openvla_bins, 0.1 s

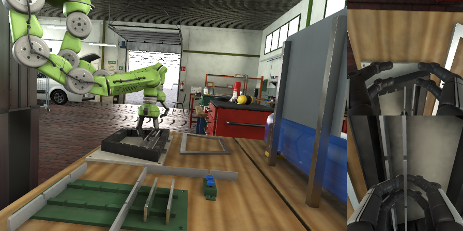R -118 95 1128, -9 99 12, -99 -9 5, 2, tips 18 -8 147, 18 10 147, -18 9 147, -18 -8 146. L -98 10 1400, -8 99 13, 99 9 -6, 46, tips 18 31 131, 18 -31 131, -18 -31 131, -18 31 131. Base. Camera 288, 8 -99 -12

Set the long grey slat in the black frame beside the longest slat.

128 127 128 128 128 128 7 128 127 128 128 128 128 128 129 128 128 128 128 128 128 128 128 128 128 92 128 128 128 128 128 128 128 128 128 128 128 128 128 128 128
